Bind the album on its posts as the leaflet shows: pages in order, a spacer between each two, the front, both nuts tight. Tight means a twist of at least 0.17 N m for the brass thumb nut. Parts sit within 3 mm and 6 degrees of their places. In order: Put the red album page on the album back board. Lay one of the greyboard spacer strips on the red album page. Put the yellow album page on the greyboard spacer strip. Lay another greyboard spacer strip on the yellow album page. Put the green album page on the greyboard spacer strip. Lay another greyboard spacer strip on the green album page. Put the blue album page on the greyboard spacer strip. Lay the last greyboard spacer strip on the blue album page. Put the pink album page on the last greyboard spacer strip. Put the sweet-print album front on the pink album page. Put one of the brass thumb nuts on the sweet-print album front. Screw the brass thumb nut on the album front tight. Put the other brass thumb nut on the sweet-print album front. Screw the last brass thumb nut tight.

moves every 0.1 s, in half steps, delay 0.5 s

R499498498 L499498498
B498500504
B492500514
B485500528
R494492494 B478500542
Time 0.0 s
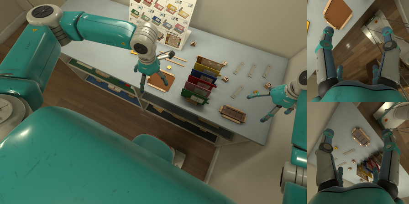C570 R603645299500600501411500546126t500427623i572500623m500572623r428500623e592616231 L484633325500600500589500454126t500573623i573500623m500427623r427500623e413578339

L494494494 B472501554
R497496499 B466501567
B462502579
R498498501 L499498498 B460503587
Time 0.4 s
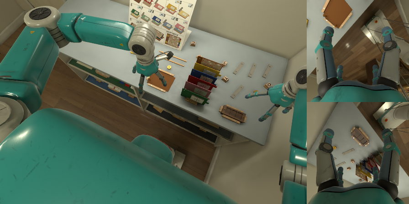C570 R599645300500600500409500542126t500427623i572500623m500572623r428500623e590617232 L480634323499600500591500458126t500573623i573500623m500427623r427500623e408578333

R500498500 L499498498 B460504596
B461505599
R498498501 L498498501 B462507597
L500498500 B466508592
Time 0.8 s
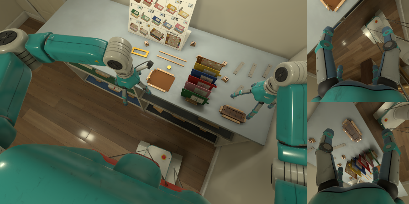C570 R583645303500600501404500529126t500427623i572500623m500572623r428500623e584616235 L461633308500600500596500471126t500573623i573500623m500427623r427500623e389578309

B473510580
B479512570
R502500503 B487513559
R503498501 B495514545
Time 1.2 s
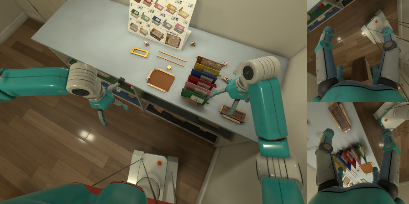C570 R559645307500600501400500510126t500427623i572500623m500572623r428500623e574616240 L439633288500600500600500490126t500573623i573500623m500427623r427500623e368578274

L501498502 B505515530
B517516518
R499500503 L500500504 B530516506
R503502505 L501502509 B541515499
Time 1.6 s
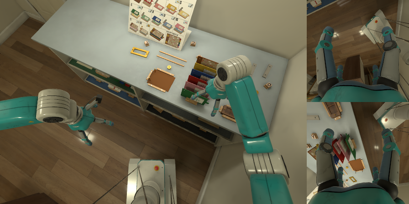C570 R546645307500600501400500498126t500427623i572500623m500572623r428500623e569616242 L429633274500600500600500502126t500573623i573500623m500427623r427500623e360578255

B550514503
B558514507
B563514510
B566514512
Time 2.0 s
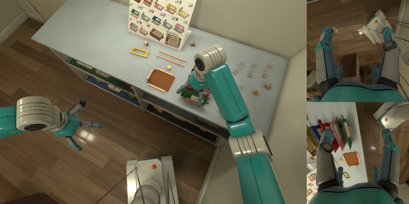C570 R530644318500600501401500487126t500427623i572500623m500572623r428500623e561616255 L418633272500600500599500513126t500573623i573500623m500427623r427500623e352578242

B567514512
B565514510
B560515508
B554515504
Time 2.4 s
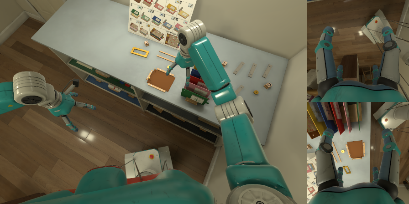C570 R518645344500600501402500480126t500427623i572500623m500572623r428500623e553616281 L409633290500600500598500520126t500573623i573500623m500427623r427500623e346578254

B545515498
B532515492
B520516486
B509516478
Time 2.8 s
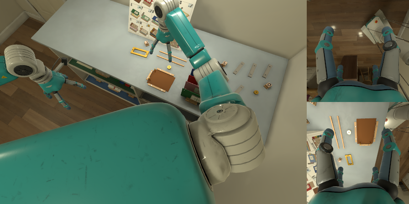C570 R495645379500600500405500469126t500427623i572500623m500572623r428500623e536616323 L393634314500600499595500531126t500573623i573500623m500427623r427500623e333578272

B504516470
B504515471
R500498500 B507514463
B509513448
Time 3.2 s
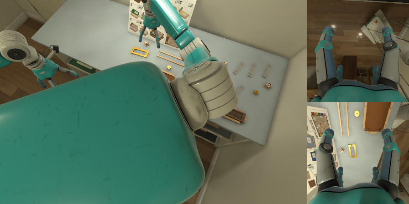C570 R485645394500600500406500465126t500427623i572500623m500572623r428500623e528616340 L385634324500600499594500535126t500573623i573500623m500427623r427500623e328578279

L501498502 B510512434
B512510425
R503498498 L504496500 B514508419
B515506411
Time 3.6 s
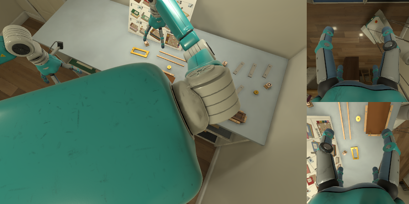C570 R493645392500600501404500471126t500427623i572500623m500572623r428500623e533616336 L390633330500600500596500529126t500573623i573500623m500427623r427500623e329578290

R502498499 B516503407
B517500408
B517497414
B516495420
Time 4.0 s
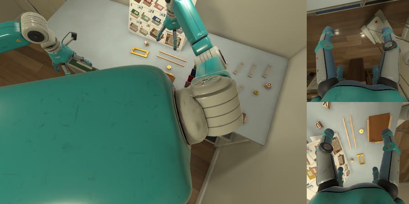C570 R512645389500600501401500485126t500427623i572500623m500572623r428500623e541616329 L400633341500600500599500515126t500573623i573500623m500427623r427500623e333578307

B515492431
B514490443
R500498500 B513487459
B510485473
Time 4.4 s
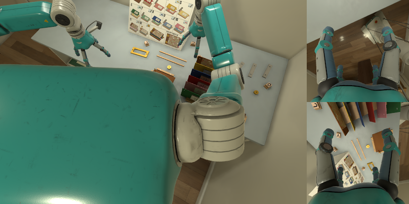C570 R544645374500600501401500513126t500427623i572500623m500572623r428500623e556617307 L423633359500600500599500487126t500573623i573500623m500427623r427500623e352578348

R498498501 L497498499 B507484486
R494496501 L493498497 B503482496
R495494496 L496496493
hold
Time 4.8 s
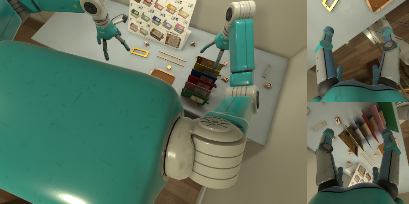C570 R563645359500600501405500532126t500427623i572500623m500572623r428500623e562617292 L442633368500600500595500468126t500573623i573500623m500427623r427500623e367578368

L499496498
hold
hold
hold
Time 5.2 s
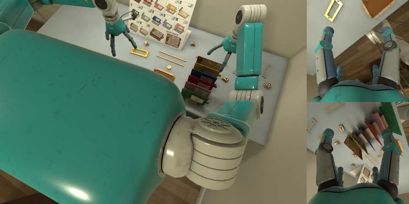C570 R569645357500600500407500537126t500427623i572500623m500572623r428500623e564617288 L448633372500600500593500463126t500573623i573500623m500427623r427500623e376578379

B500500500
hold
Re501504502 Le500504500
R500496496e509506499 L500496496e501506502
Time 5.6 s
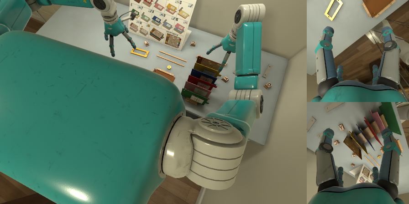C570 R568645357500600501407500536126t500427623i572500623m500572623r428500623e564616289 L448633372500600500593500464126t500573623i573500623m500427623r427500623e375578378

R500494493e516504500 L500494496e501508502
Re521502499 Le501508502
Re521500499 Le501510502
Re522502501 Le501512502
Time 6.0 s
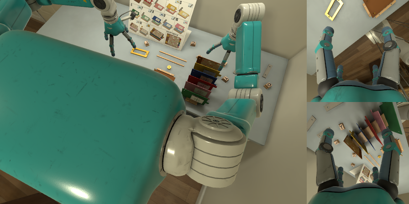C570 R568645358500600500407500536126t500427623i572500623m500572623r428500623e564617290 L447633372500600500593500464126t500573623i573500623m500427623r427500623e375578378

R499494498e523502503 Le501514502
Re524504505 Le501518502
Re524502505 Le501516502
Re524502505 Le501518502
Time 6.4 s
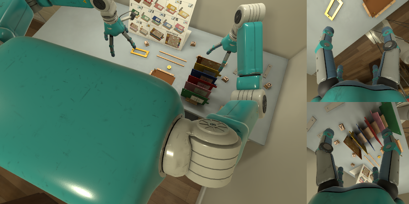C570 R568645358500600500407500536126t500427623i572500623m500572623r428500623e568617289 L448633372500600500593500464126t500573623i573500623m500427623r427500623e375580378

R500496500e522502506 L499496498e501518502
R497496499e517504506 Le501518502
Re517502506 Le501518502
Re519500505 Le501518502
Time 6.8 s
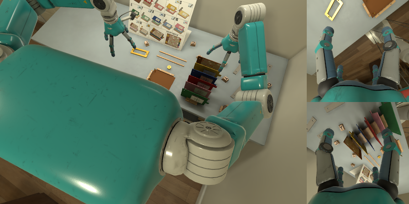C570 R568645357500600501407500536126t500427623i572500623m500572623r428500623e572618289 L448633372500600500593500464126t500573623i573500623m500427623r427500623e375582379

Re518502503 Le503520501
R502496499e516502504 Le503520501
Re515502505 Le503520501
Re512504505 Le503520501
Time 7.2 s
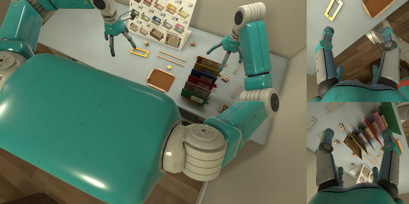C570 R568645357500600501407500536126t500427623i572500623m500572623r428500623e576618290 L448633372500600500593500464126t500573623i573500623m500427623r427500623e376586379

Re511504503 Le503520501
R499498498e509504504 Le504520500
Re509504504 Le504520500
Re508506505 Le504520500
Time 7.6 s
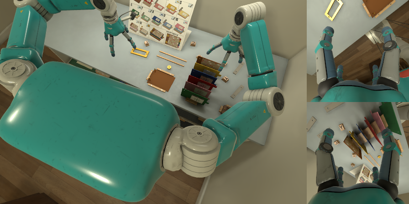C570 R568645357500600501407500536126t500427623i572500623m500572623r428500623e580619291 L448633372500600500593500464126t500573623i573500623m500427623r427500623e376590379

Re506508506 Le504520500
Re505508504 Le504518500
Re504506502 L500498500e504516500
Le503512501
